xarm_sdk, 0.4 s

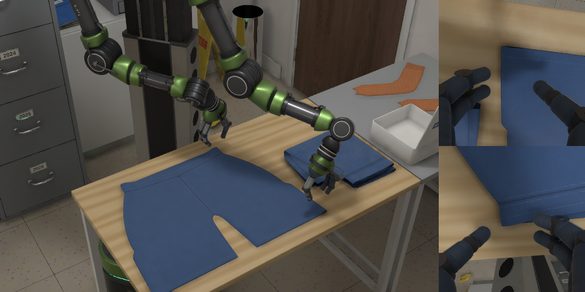R 29 260 852, 0 0 -100, 79 -61 0, 49, tips 0 -34 145, 12 33 147, -12 33 147. L 196 669 853, 0 0 -100, 81 -58 0, 49, tips 0 34 146, 12 -32 146, -12 -32 146. Base. Camera 1635 847 2158, -74 -26 -62, -33 94 -1
right.set_servo_cartesian([29.4, 259.8, 851.8, 179.9, -0.2, 52.3])
right.set_gripper_position(333)
right.move_thumb(0.0, -33.8, 145.4)
right.move_index(11.5, 32.8, 146.8)
right.move_middle(-11.5, 32.8, 146.8)
left.set_servo_cartesian([196.4, 668.7, 852.8, -180.0, 0.3, 54.2])
left.set_gripper_position(331)
left.move_thumb(0.0, 33.9, 145.7)
left.move_index(11.5, -32.3, 146.3)
left.move_middle(-11.5, -32.3, 146.3)
base.move(0.0, 0.0, 0.0)

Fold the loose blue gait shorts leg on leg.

right.set_servo_cartesian([31.0, 260.6, 833.6, 179.9, -0.2, 52.3])
right.set_gripper_position(336)
right.move_thumb(0.0, -34.0, 145.4)
right.move_index(11.5, 33.2, 146.8)
right.move_middle(-11.5, 33.2, 146.8)
left.set_servo_cartesian([197.6, 669.0, 834.1, -180.0, 0.3, 54.2])
left.move_thumb(0.0, 34.0, 144.9)
left.move_index(11.5, -32.7, 146.3)
left.move_middle(-11.5, -32.7, 146.3)
base.move(0.2, 0.1, 0.0)
